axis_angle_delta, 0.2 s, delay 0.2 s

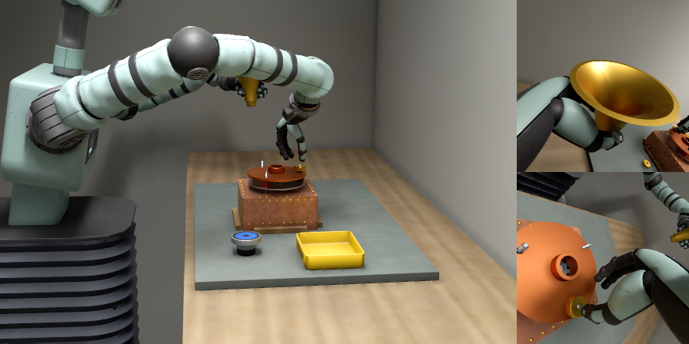R 563 -103 999, 20 5 -98, -50 86 -6, 33, tips 13 16 104, 20 62 105, 5 62 105. L 498 303 1079, 0 -95 -31, -100 0 0, 28, tips 13 -19 104, 20 -58 105, 5 -60 105. Base. Camera 349 -1661 1363, 8 97 -25, 100 -9 -1

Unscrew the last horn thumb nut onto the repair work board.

right position: 0.3 -1.6 -0.5; rotation: 0.04 -0.57 -0.82 38.6; thumb: 0.0 0.0 0.0; index: 0.0 0.0 0.0; middle: 0.0 0.0 0.0
left position: 0.0 0.0 0.0; rotation: 0.87 0.45 0.22 0.1; gripper: 1.3; thumb: 0.1 -1.3 -0.3; index: -0.1 0.8 -0.2; middle: 0.1 0.6 -0.1
base: 0.0 0.0 0.0
